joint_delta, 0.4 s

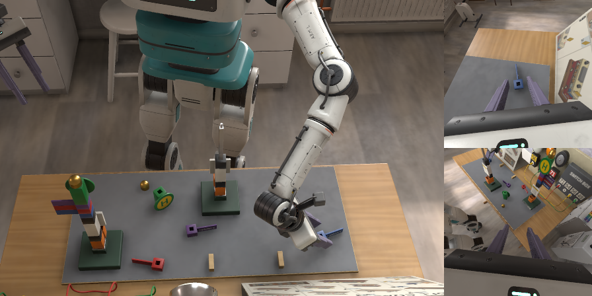R joints 93 90 -82 121 112 -68 -29, 407 -281 291, 29 50 -82, 86 -50 0, 50. L joints 80 35 -114 58 80 -92 151, 471 453 42, -34 49 -80, 83 56 -1, 50. Torso joints 386. Base. Camera 1122 341 1148, -61 -14 -78, -23 97 1

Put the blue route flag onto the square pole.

L485499501491492517499466 B500500500
